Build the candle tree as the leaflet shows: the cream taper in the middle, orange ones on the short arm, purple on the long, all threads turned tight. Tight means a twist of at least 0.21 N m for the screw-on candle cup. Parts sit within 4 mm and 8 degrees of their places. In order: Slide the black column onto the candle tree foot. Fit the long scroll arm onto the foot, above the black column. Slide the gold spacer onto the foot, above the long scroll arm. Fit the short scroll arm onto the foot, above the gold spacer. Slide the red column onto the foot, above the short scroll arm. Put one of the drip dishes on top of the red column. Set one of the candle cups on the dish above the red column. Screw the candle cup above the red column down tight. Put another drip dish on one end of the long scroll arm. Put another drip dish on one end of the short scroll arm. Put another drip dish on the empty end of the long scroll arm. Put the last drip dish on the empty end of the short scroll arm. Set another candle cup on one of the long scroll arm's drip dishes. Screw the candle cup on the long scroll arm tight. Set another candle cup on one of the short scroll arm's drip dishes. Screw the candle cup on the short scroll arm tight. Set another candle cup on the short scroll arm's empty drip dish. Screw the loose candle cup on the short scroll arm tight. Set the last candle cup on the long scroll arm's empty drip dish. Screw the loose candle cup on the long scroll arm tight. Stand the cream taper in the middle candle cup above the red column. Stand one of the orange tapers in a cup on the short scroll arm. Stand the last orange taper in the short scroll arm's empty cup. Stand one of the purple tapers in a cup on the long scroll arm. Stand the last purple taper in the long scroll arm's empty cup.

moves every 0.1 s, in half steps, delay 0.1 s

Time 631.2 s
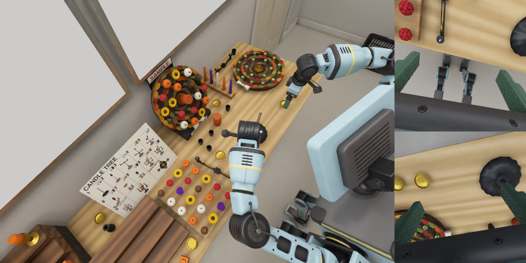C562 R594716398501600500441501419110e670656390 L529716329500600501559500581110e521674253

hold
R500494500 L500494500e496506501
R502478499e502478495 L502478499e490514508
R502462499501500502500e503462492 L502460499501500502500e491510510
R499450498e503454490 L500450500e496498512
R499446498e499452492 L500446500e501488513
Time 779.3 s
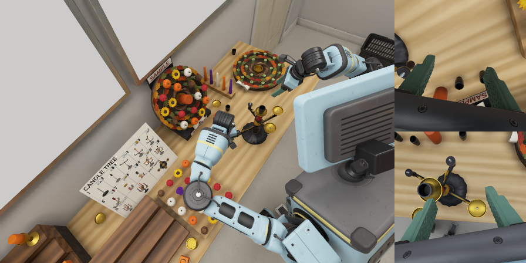C562 R567696397461591516539500592070e660680400 L506731349499600500402499481070e482678277

B514535519
B514537521
B514537521
B515538521
B515538521
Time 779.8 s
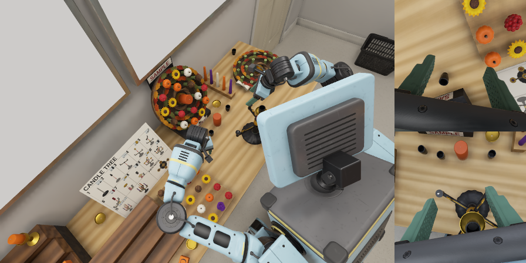C562 R537696387460591513532500595070e630680397 L479731334499600500404500473070e461678261

B515538522
B515537521
B515537521
B514536520
B513534519
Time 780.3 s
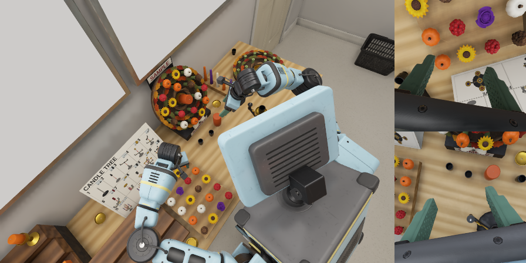C562 R506696374459591510524500597070e597680392 L453731316499600500406500465070e441678242

B513533518
B512530517
B511528516
B510525514
B509522513
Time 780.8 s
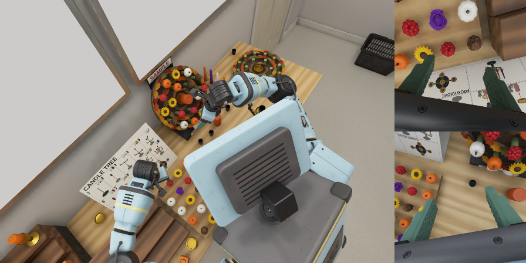C562 R479696361458591507517500599070e567680384 L431731299499600500409500459070e422678222

B508519511
B507516509
B505513507
B503509505
B502505503
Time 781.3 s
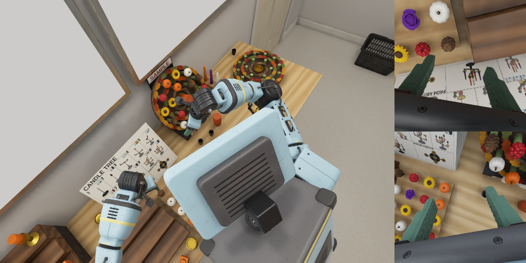C562 R468696354458591506514500599070e555680381 L421732291499600500410500456070e416678215

hold
hold
hold
hold
hold
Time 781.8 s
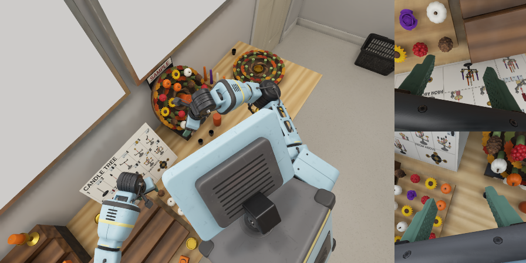C562 R468696354458591506514500599070e554680380 L421731291499600500410499456070e415678213

hold
hold
L486504491503498501500
L466508479503496501500
L438512462505492502500
L414516450508490505500
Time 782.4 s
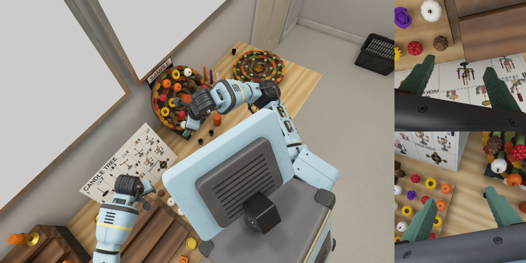C562 R467696354458591506514500599070e554680380 L417732288499600501411499454070e414678210

L402520441510490505500
L399520438510488505500
L399520438509488507500e502516439
L398522443509488507500e505512447
L397528450510488509500e504518460
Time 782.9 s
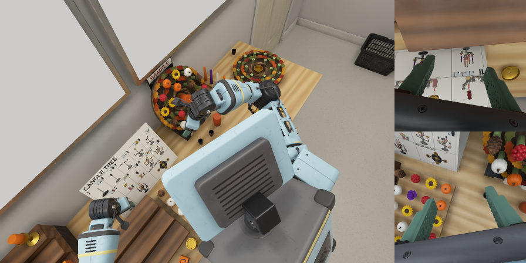C562 R467696354458591506514500599070e554680380 L388738271493599511417500444070e414684190

L395536457512486508500e502520473
L394546470513482510500
L394554486514480514500
L401568504514480514500
L410570522515480516500
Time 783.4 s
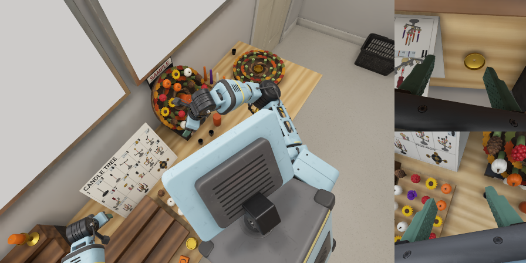C562 R467696354458591506514500599070e554680380 L362748263483597519426500433070e414690188

L425568533514482514500
L443560535511484513500
L461542528508488510500
L479524519505492507500
L492510512
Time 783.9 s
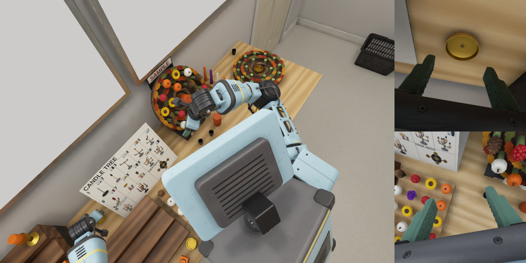C562 R467696354458591506514500599070e554680380 L343765269469591526437500422070e413700200

hold
hold
hold
L498512501
L496526501
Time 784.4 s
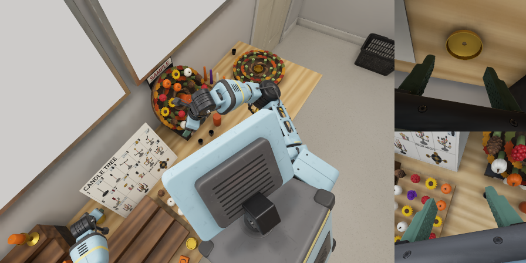C562 R467696354458591506514500599070e554680380 L342766270467591526438500421070e413702202

L498538501
L498542501
L500536500
L500522500
L500510500
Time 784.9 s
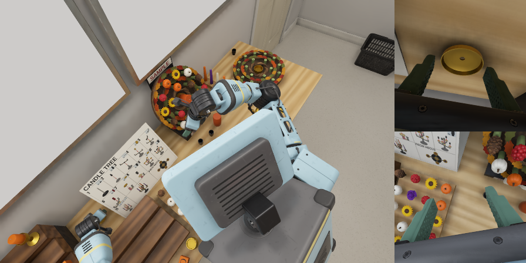C562 R467696354458591506514500599070e554680380 L341776270467591526438500421070e414706205

hold
hold
L500500500500500500460
L500500500500500500460
L500500500500500500460
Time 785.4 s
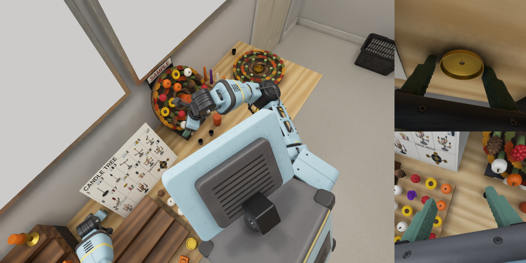C562 R467696354458591506514500599070e554680380 L341777270467591526438500421059e414707205

L500500500500500500460
L500500500500500500490
L500500500500500500490
L500500500500500500490
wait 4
L502482499500502500500
L506464498500506500500
L522444491502522499500
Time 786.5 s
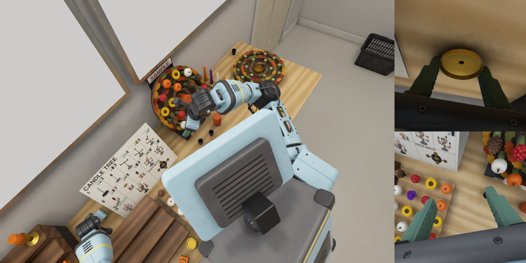C562 R467696354458591506514500599070e554680380 L341774270467591526437500422054e414706205

L544430485502542499500
L559418479500558500500
L573414478500568500500e505462425
L586420490499568498500e508466439
L596428504499568498500e510474453
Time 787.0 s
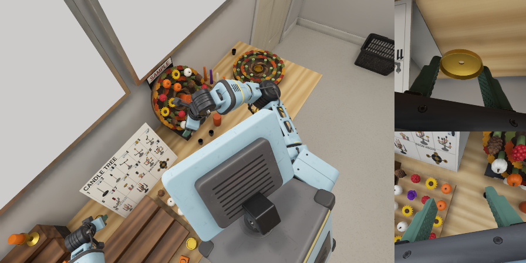C562 R467696354458591506514500599070e554680380 L356754266482590539409499459054e414697186

L602440518499564498500
L606448530501558497500
L610460539501552497500
L607466544500548500500
L608472550500546500500
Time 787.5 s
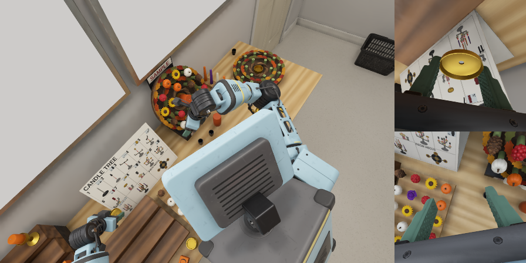C562 R467696354458591506514500599070e554680380 L385740273505590542401499513054e416692180

L606474553499544498500e493486533
L604478552499542498500
L601478549500540500500
L589480542500536500500
L574482536502528499500
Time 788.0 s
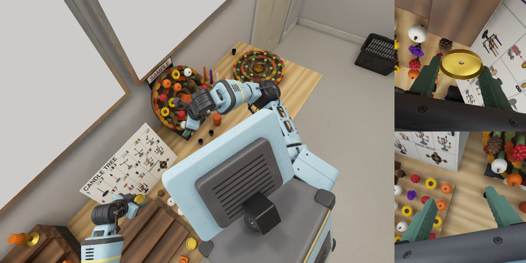C562 R467696354458591506514500599070e554680380 L413733287521591537414499551054e414689189

L553488525501520497500
L529494514499512498500
L513498506500506500500
hold
hold
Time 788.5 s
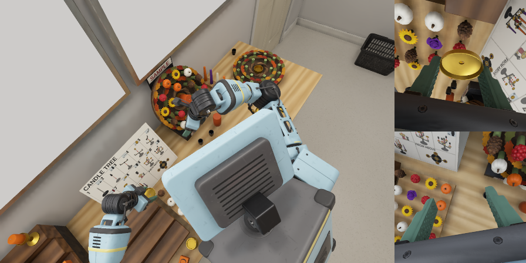C562 R467696354458591506514500599070e554680380 L423731291526591534422499562054e413689196

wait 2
B500498500
B499496500
B499493500
B499490500
B498488500
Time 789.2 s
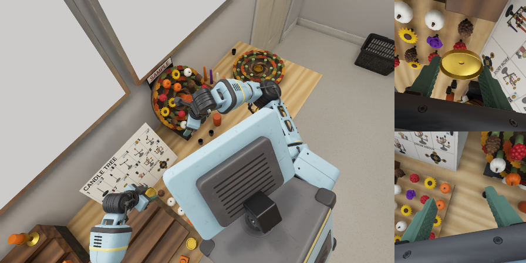C562 R469696355458591506514500599070e555680381 L424731292526590534422499562054e414689197

B498485500
B498482500
B497480500
B497478500
B496476500
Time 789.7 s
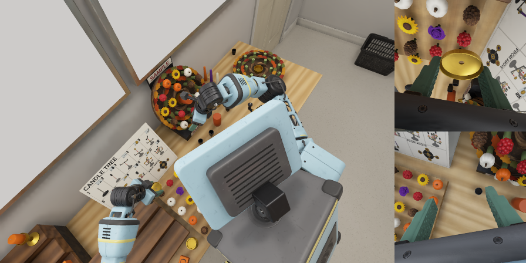C562 R475696361458591506514500599070e561680387 L431731299526591534422499562054e421689203

B496473500
B496471500
B496469500
B496468500
B495467500
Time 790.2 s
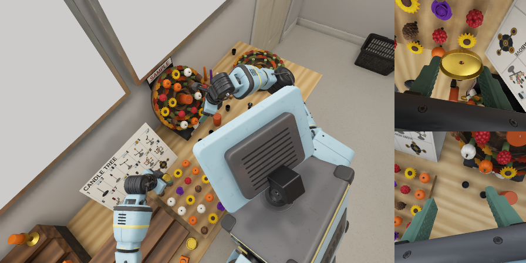C562 R486696372458591506514500599070e572680398 L442731309526591534422499562054e432689214

B495465500
B495464500
B495463500
B495462500
B495461501
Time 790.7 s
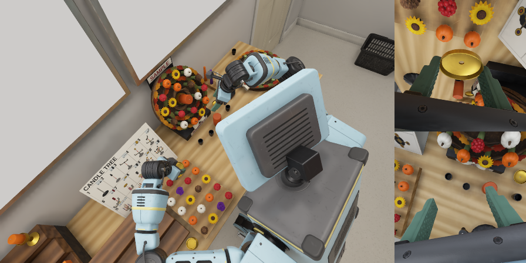C562 R500696385458591506514500599070e587680411 L456731323526591534422499562054e446689228

B494461501
B494461500
B494461500
B495461500
B495462500
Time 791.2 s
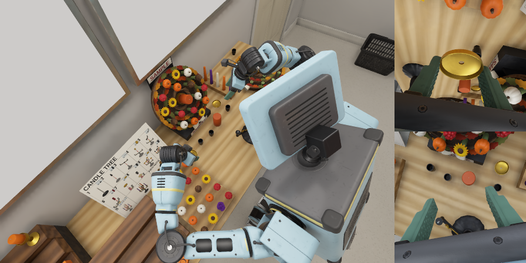C562 R518696402458591506514500599070e605680430 L474731339526591534422499562054e465689245

B495463500
B495463500
B495464500
B495466500
B495467500
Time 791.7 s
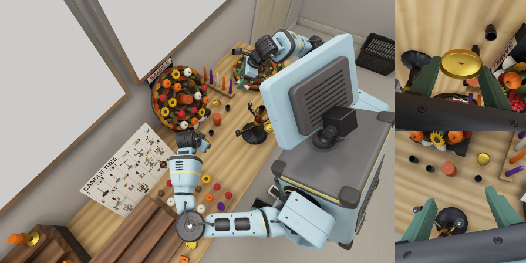C562 R531696415458591506514500599070e617680441 L487731352526591534422499562054e477689257

B495469500
B496470500
B496472500
B497474500
B497477500
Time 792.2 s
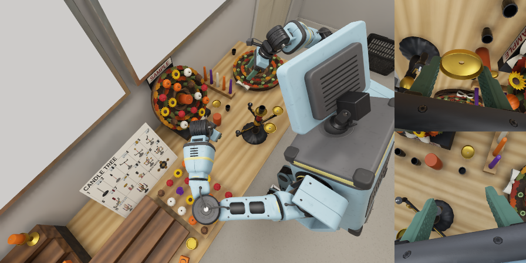C562 R544696427458591506514500599070e630680453 L500731364526591534422499562054e490689269

B497479500
B497481500
B498484500
B498486500
B498489500
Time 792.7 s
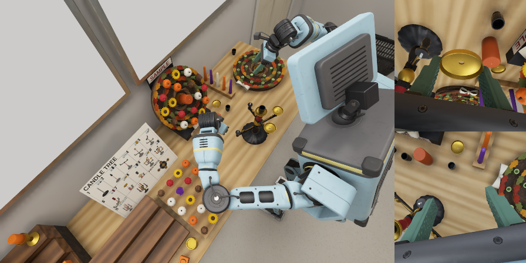C562 R553696435458591506514500599070e639680462 L509731373526591534422499562054e499689278

B499492500
B499494500
L498500501
hold
hold
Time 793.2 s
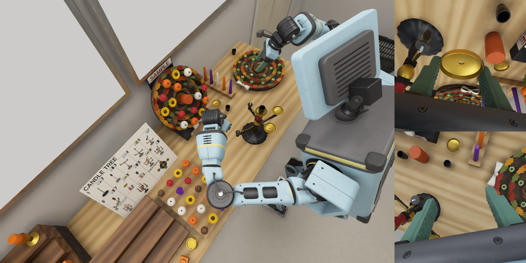C562 R555696438458591506514500599070e641680464 L511731375526591534422499562054e501689280

hold
hold
L501500502500502500500
L503504501500508500500
L507510502500516500500
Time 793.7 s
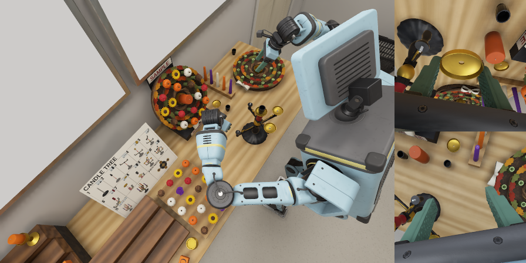C562 R555696437458591506514500599070e641680464 L511731375526591534422499563054e501689280

L510514505499526498500
L513514506497532499500
L510512505498526501500
L507508502500516500500
L503504501
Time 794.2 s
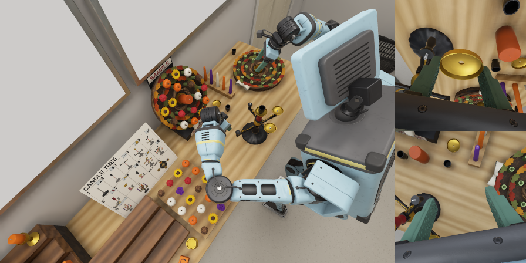C562 R555696437458591506514500599070e641680464 L514734376533591526438500578054e501691285

hold
hold
L509500496
L523502493
L542504488
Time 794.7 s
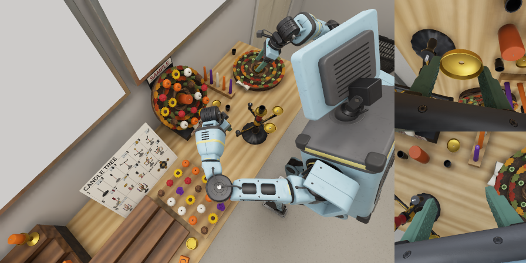C562 R555696437458591506514500599070e641680464 L515735376534591525440500580054e501692285

L557506482
L556508483
L546510486
L533510491e500498496
L519508495500502500500e500496494
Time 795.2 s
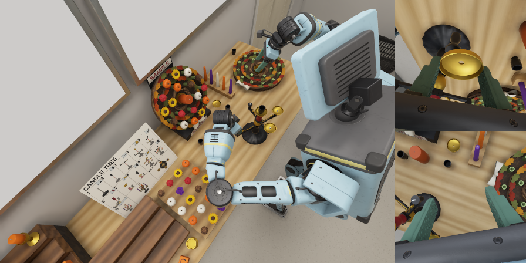C562 R555696437458591506514500599070e641680464 L528736372534591525440500580054e501693282

L507504497
L502502499
hold
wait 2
L499502498
L501506497
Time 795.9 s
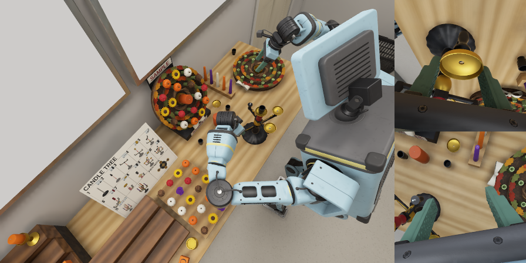C562 R555696437458591506514500599070e641680464 L530738372534591525441500581054e501692281

L501510497
L500510500
L500510500
L500512500
L500512500
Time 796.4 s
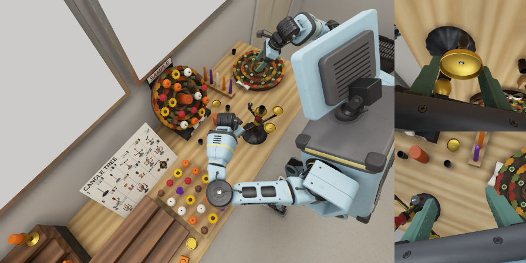C562 R555696437458591506514500599070e641680464 L531740371534591525441500581054e501693281

L500508500
hold
hold
hold
L500500500500500500516
hold
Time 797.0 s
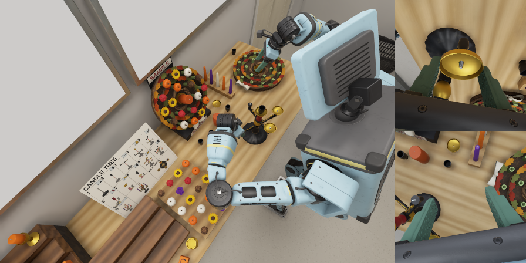C562 R555696437458591506514500599070e641680464 L531742371534591525441500580055e501694281

hold
hold
R495506498 L497490497
R485520495500502500500 L491476493
R470540488500504500500 L493466483500500500492
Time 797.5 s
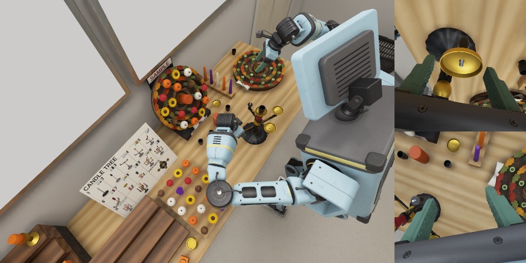C562 R554697437458591506514500599070e641680464 L530740371534591525441500580070e501694281

R450562483500508500500 L507464467
R438578479500510500500 L522468451500500500486
R432586479500510500500 L534474439
R431588482500510500500 L536480443500500500495
R431590488501510502500 L527488459e508488465
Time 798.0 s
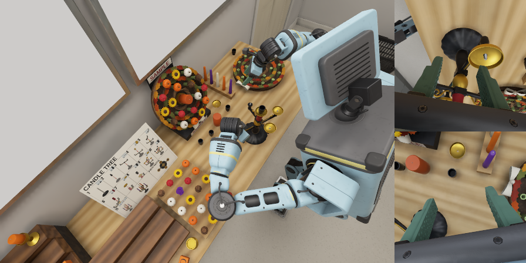C562 R539716432459591509521500598070e630687461 L535732359533591525440500580045e502690271

R433590498501510502500 L515494479
R431590505500510500500
R432590512500510500500
R432590518501510502500
R435588525501510502500 L500500500
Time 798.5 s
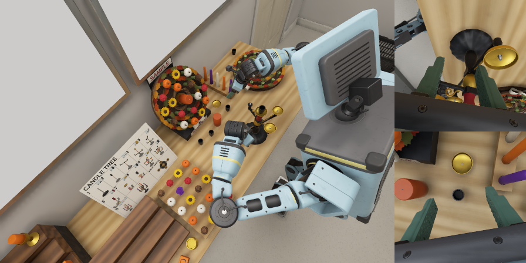C562 R520741432460591512531500595070e616698453 L538731355534591525441500580045e503689266

R435588532501510502500
R440580532501510502500
R449568528500508500500
R464550523500506500500
R476532516
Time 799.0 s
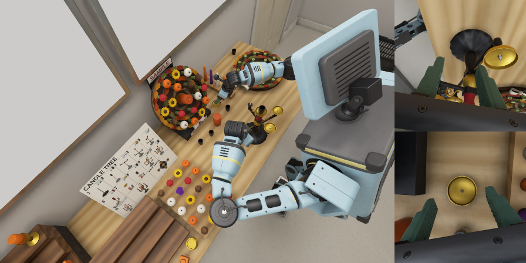C562 R504763439462591516539500592070e603708441 L538731355534591525441500580045e503689266

R487516511503502501500
hold
hold
hold
R497514497498500501500
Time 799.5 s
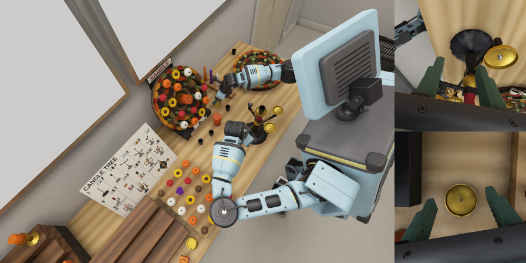C562 R502766441461591517540500592070e600710437 L538731355534591525441500580045e503689266

R496528495
R498542494
R499546498
R500540500
R500526500
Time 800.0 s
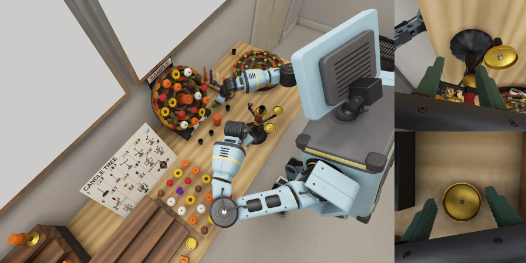C562 R502776440461591516540500592070e599714435 L538731355534591525441500580045e503689266

R499512498
hold
hold
R500500500500500500460
R500500500500500500460
R500500500500500500460
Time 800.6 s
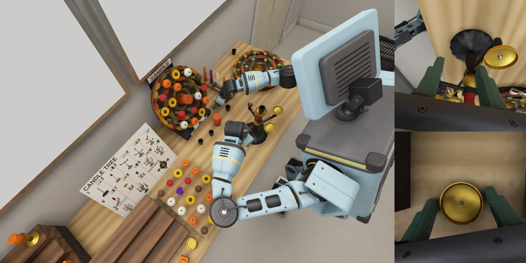C562 R501778440461591516540500592062e599716433 L538731355534591525441500580045e503689266

R500500500500500500460
R500500500500500500490
R500498500500500500490
R500498500500500500490
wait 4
R502484499
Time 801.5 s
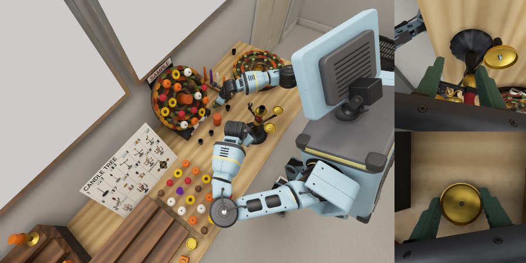C562 R501778440461591516540500592054e599716433 L538731355534591525441500580045e503689266

R503464497500494500500
R515446488500474500500
R532436477500452500500
R545426466500432500500
R552418458500420500500
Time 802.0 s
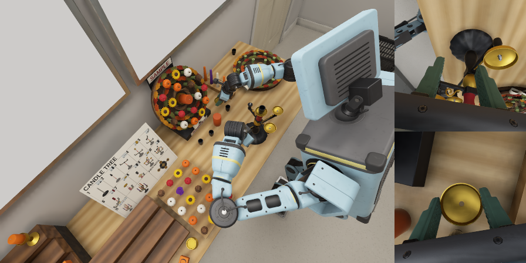C562 R506765436458591506515500599054e605712441 L538731355534591525441500580045e503689266

R556414457500414500500
R560414455499414498500
R562414455499412498500
R561416457498412501500
R562416456498414501500
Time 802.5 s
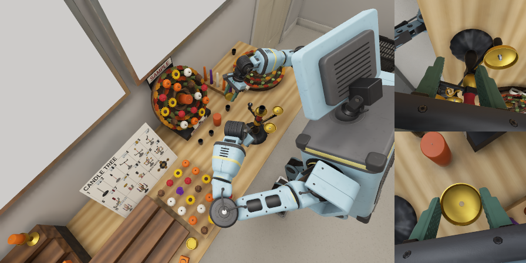C562 R522742425466591475439499580054e616704452 L538731355534591525441500580045e503689266

R563416458500416500500e500460504
R556426463499424498500e493460498
R547438471499436498500
R533456481500454500500
R519472488500472500500
